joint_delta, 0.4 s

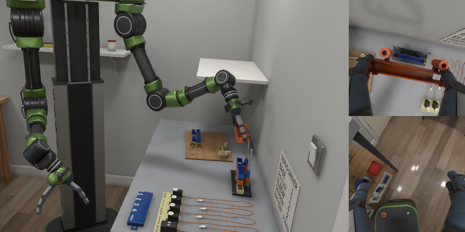R joints 4 -12 95 47 -65 61, 489 -168 810, 50 0 -87, 0 -100 0, 126, tips 0 -88 137, 12 87 139, -12 87 139. L joints 42 20 100 30 -86 112, 542 582 1052, 17 32 -93, 90 -43 1, 126, tips 0 79 143, 12 -75 145, -12 -79 143. Torso joints 715. Base. Camera 1577 -265 1556, -84 42 -33, 43 90 5

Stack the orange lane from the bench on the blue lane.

R500500500500500500500t500500500i500500500m500500499 L503507468502512496498t500478507i500515505m500519506 B500500500
